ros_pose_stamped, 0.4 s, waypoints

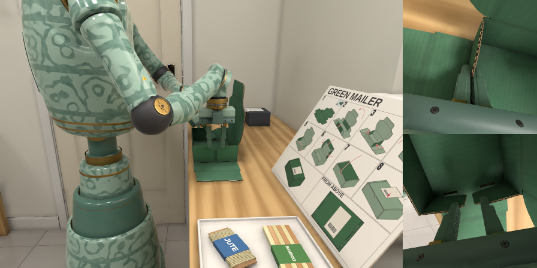R 380 -146 71, 0 0 -100, 99 -14 0, 32. L 419 73 29, 57 -8 -82, -13 -99 1, 3. Base. Camera 188 -922 346, 17 94 -29, 98 -18 0
right_pose: {position: {x: 0.3804, y: -0.1459, z: 0.0706}, orientation: {x: 0.754, y: 0.657, z: 0.002, w: 0.002}}
right_gripper: {position: 0.0318}
left_pose: {position: {x: 0.4189, y: 0.0732, z: 0.0286}, orientation: {x: 0.951, y: -0.062, z: 0.301, w: 0.023}}
left_gripper: {position: 0.0026}
base: {forward: 0.0000, left: 0.0000, turn_left: 0.000}

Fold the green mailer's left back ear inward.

right_pose: {position: {x: 0.3759, y: -0.1705, z: 0.0906}, orientation: {x: 0.835, y: 0.545, z: 0.022, w: -0.074}}
right_gripper: {position: 0.0000}
left_pose: {position: {x: 0.4193, y: 0.0730, z: 0.0284}, orientation: {x: 0.951, y: -0.058, z: 0.300, w: 0.037}}
left_gripper: {position: 0.0000}
base: {forward: 0.0000, left: -0.0002, turn_left: -0.001}
